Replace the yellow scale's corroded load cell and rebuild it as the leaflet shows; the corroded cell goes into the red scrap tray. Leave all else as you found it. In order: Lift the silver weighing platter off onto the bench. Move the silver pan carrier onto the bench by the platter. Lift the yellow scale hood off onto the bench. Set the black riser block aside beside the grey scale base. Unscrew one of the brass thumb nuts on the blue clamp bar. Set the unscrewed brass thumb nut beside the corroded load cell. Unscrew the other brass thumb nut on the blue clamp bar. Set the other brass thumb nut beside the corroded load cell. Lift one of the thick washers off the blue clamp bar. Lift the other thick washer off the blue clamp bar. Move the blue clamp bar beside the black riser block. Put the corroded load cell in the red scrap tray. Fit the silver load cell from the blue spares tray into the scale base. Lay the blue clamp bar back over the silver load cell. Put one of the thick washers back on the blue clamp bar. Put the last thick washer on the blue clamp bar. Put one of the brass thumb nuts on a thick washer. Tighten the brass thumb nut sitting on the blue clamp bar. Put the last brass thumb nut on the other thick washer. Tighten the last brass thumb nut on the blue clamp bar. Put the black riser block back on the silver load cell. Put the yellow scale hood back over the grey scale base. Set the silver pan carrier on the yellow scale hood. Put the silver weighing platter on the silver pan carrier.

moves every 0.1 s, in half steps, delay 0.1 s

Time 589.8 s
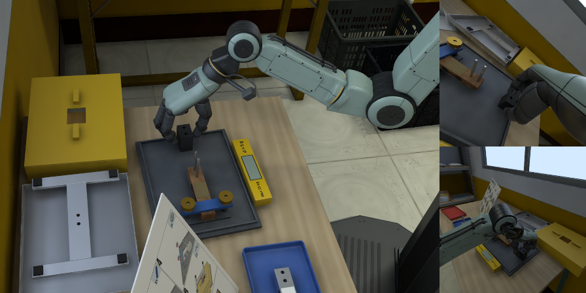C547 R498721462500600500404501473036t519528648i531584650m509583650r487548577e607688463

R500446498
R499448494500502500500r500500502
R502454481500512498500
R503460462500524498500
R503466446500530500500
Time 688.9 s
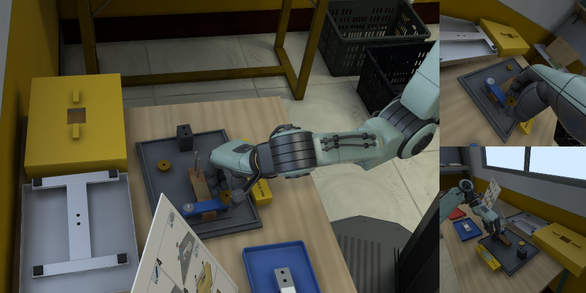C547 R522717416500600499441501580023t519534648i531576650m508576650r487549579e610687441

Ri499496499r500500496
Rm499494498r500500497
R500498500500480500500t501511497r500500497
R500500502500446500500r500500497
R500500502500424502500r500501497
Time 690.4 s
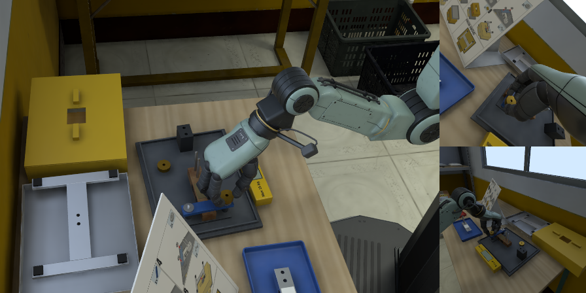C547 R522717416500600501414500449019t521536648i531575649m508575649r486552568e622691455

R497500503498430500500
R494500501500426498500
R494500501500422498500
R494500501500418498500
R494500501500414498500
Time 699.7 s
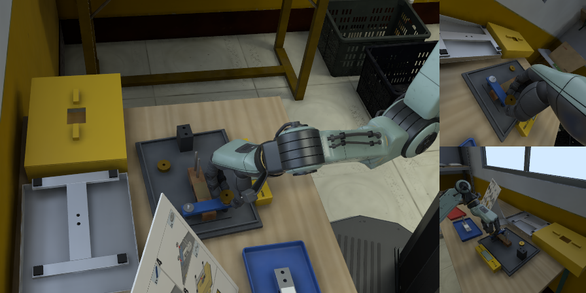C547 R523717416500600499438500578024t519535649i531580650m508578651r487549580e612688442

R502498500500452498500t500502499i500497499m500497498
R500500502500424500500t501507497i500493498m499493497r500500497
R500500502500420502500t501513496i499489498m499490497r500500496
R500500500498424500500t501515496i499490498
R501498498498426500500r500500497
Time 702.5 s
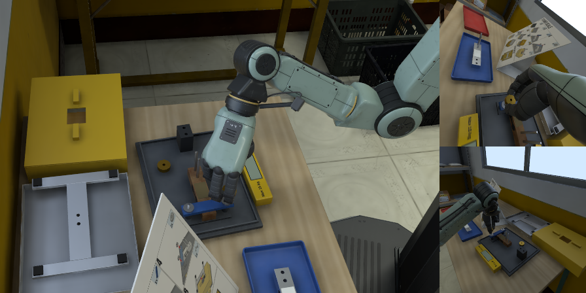C547 R522709417500600500459500409019t520538648i530578650m507575649r487551567e608688456

R494472536500522500500
R491478549500532500500t501512497i499493498
R493486555500534500500t502513496i499492497m500494497
R493492555500534500500t502515496i499491498m499493497
R492498553500534500500i499491498
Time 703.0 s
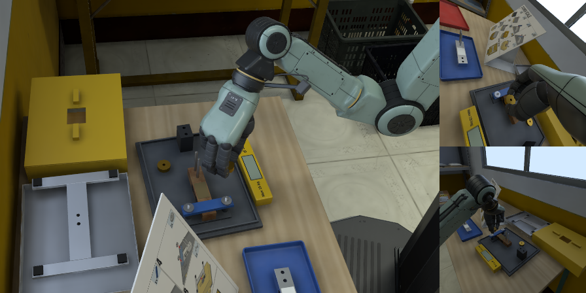C547 R520704430500600499435499424020t520537648i530578650m508575649r487552567e611689458

R491504556502536500500
R491508556502536500500
R492514553500534500500
R492524553500534500500
R492536551502532500500
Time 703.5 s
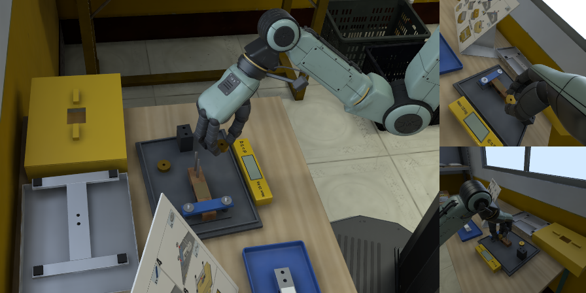C547 R518708446501600499413500450019t520538648i531578650m508575649r487552567e617690460

R495550540502526501500
R496560528502518501500
R499566513
R500566502
R502550500
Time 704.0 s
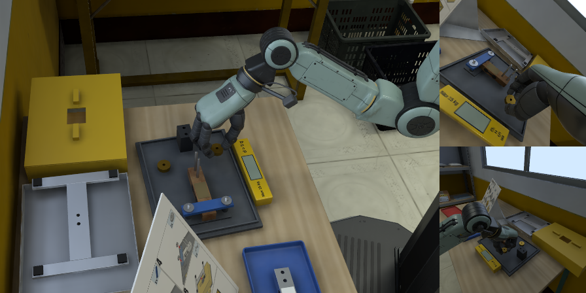C547 R517724452501600499407500463019t520538648i531578650m508575649r487552567e625692460

R501528498
R500510498
Rt500509497i499493498m500496498
Rm500497499
hold
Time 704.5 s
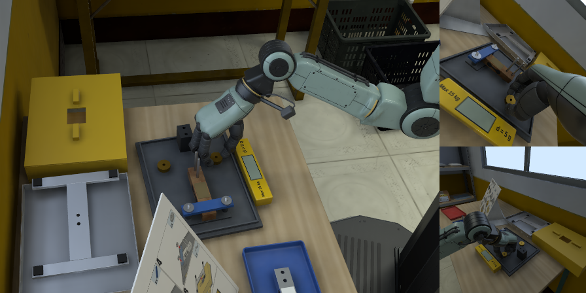C547 R517728452500600500407500462020t519537648i531578650m508575649r487552567e626692460

Rt500508498i499495499
Rt501503500i500499500m500499500
Rt501500500i500501500m500500499
Rt501499500m500501500
R500502500i500501500
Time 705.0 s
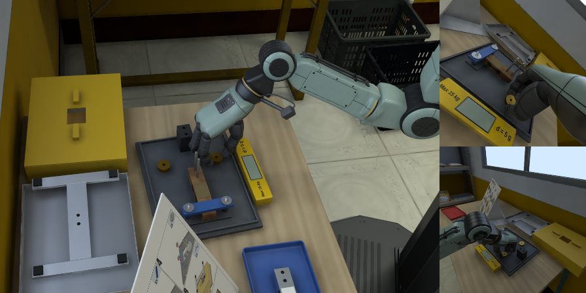C547 R517728452500600500407500462023t519536648i531579650m508576649r487552567e626692460

Rt500499500i500501500m500501500
Rt500497500i500504500m500503500
Rt500497500m500504500
Ri500504500m500502500
Ri500503500
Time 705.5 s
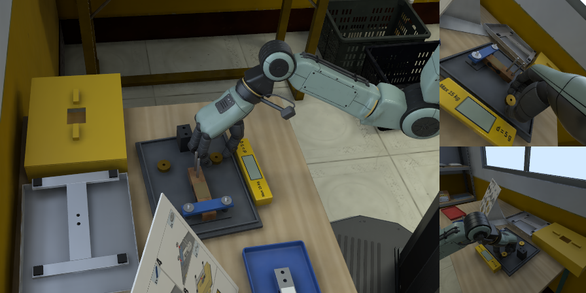C547 R517728452500600500407500462029t519533648i531583650m508579650r487552567e626692460

R500498500t500499500
R500484500
R500470500i500499500m500502500r500499503
R500466500i500497500r500497507
R500470500t500499500r500497508
R500482500r500498508
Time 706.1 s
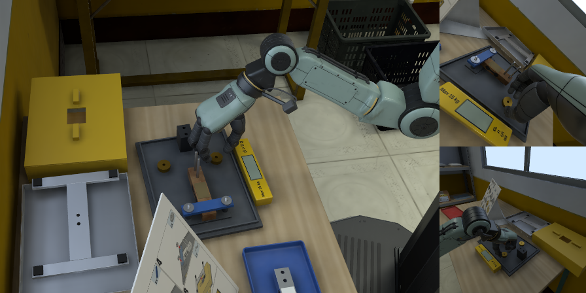C547 R517722452500600500407500462031t519532648i531582650m508581650r487549572e624692460

hold
Rr500500503
hold
Rr500500501
Rt500495502i499507502m500496498
Rt500482503i497521503m499481484
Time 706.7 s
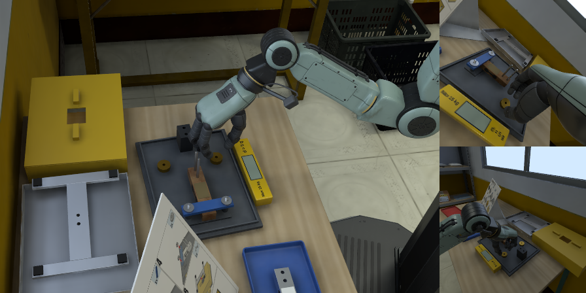C547 R517720452500600500407500462032t519530649i530583650m508580649r487548579e624692460

Rt500468502i495534501m499471461
Rt501464498i493534497m500478449
Rt501473496i493522495m501493463
Ri494509497m501499483
Rm501500493
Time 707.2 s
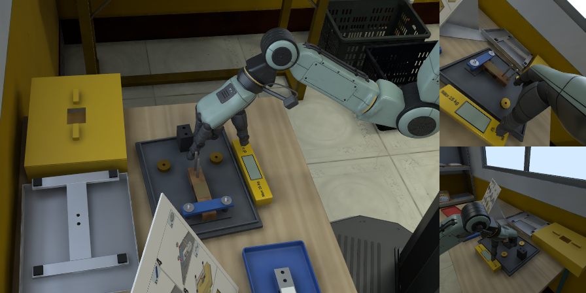C547 R517720452500600500407500462080t520488648i521622650m508553594r487548579e624692460

hold
Rm500500497
hold
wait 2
R500486500t500504501i500496501
R500470500t500507501i500493501
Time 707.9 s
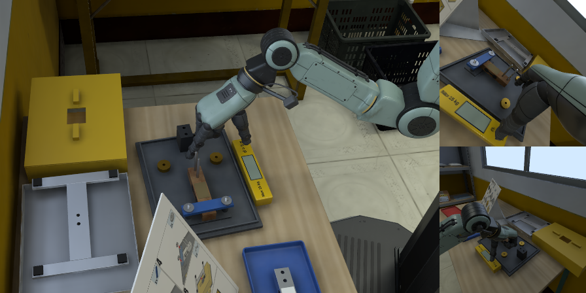C547 R517720452500600500407500462082t520487647i520623649m508552590r487548579e624691460

R498458500t500510501i500491501
R500452500t500510500i500493499
R500456500t500510500
R500464498t500510500
R500472492500502498500t500510500i500497499
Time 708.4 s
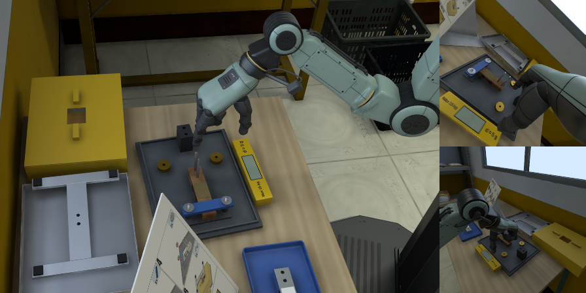C547 R517709452500600500407500462059t520502649i520609650m508552590r487548579e619691461

R503476485t500510496i500493500
R504480472500502500500t500511489i499490496
R505484460500502500500t501510484i500490490
R508490449500504500500i501490485
R508494440500504500500t502506490i503491485
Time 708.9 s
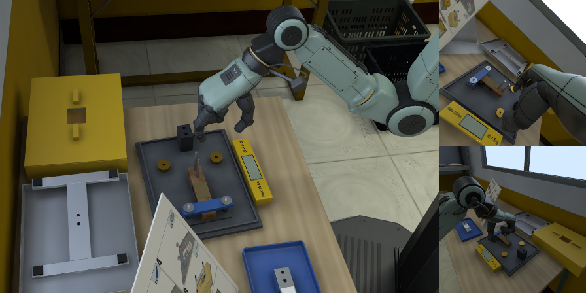C547 R518703445500600500406500465035t521519636i520596643m508552590r487548579e618691459

R509502436500504500500t501508495i502491490
R509506434500504500500t501508497i502491496
R509512436498504500500t500503499i500497499
R508516438498504500500t500501500i500497500
R507522445500504500500t500499500i500498500
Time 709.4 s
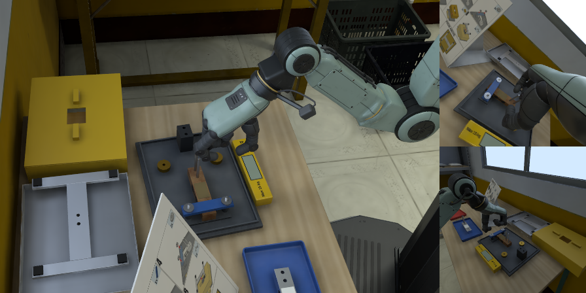C547 R521704427500600500405500469021t522528629i522584630m508552590r487548579e620691455

R508526455t500502500
R505526470498502500500t500500499
R502526481t500504499i500496499m500500498r500500499
R502524489t500502500i500499500m500500499r500500501
R501522498t500502500i500498499r500501500
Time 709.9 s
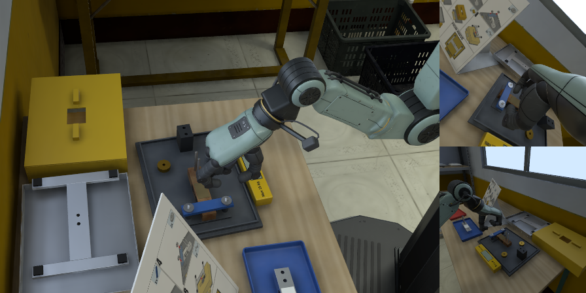C547 R522711417500600500404500471017t522530628i523580630m508552589r487548579e623691455

R500514500i500502500m500500501r500500501
R500506500
hold
hold
hold
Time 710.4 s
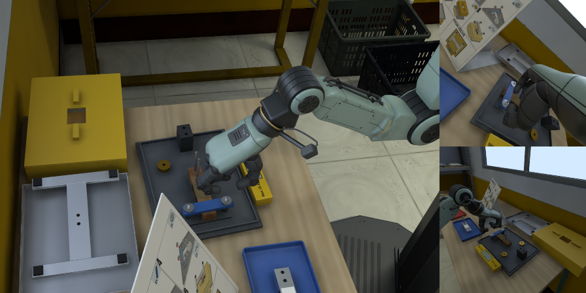C547 R522714417500600500404500471017t522531628i523582630m508552590r487548580e624691455

R498524500500502500500
R498548500
R500548500
R500534500
R500518500
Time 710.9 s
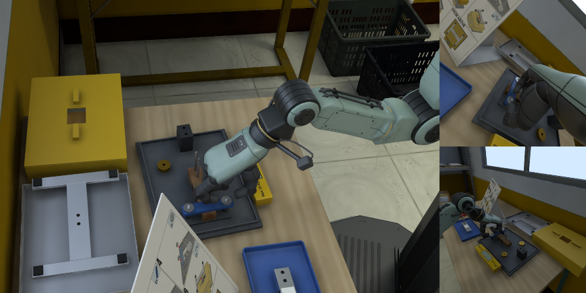C547 R522723417500600500404500472017t522531628i523582630m508552590r487548580e627692456

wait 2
Rt500501501i500499501
Rt500504501i500496501
hold
Rt500504499i500495500
Rt500503499i501495500
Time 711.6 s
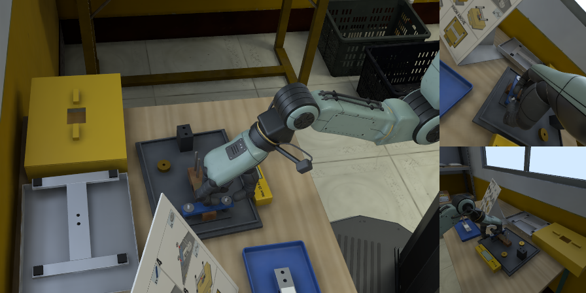C547 R522724417500600499404500472012t522534629i523578630m508552590r487548580e627692456

Rt500502500i501495500
Rt500502500i501495500
Rt500502500i500496500
Rt500503500i499500500
Rt500499500i500499500r500500499
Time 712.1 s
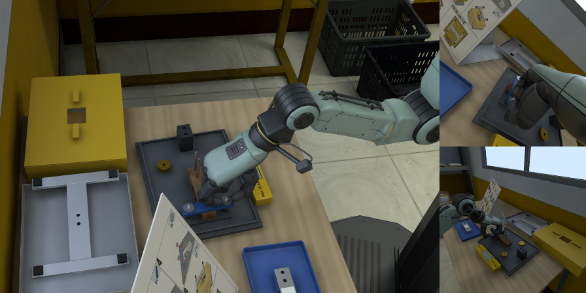C547 R521724417500600499404500472006t522537629i524573631m508552590r487548580e627692456

Rt500501499i500497499m500500497r500500497
Ri501496498m500499496r500500496
Rt500503499r500500496
Rm500500496r500500496
Ri500496499m500500496r500500497
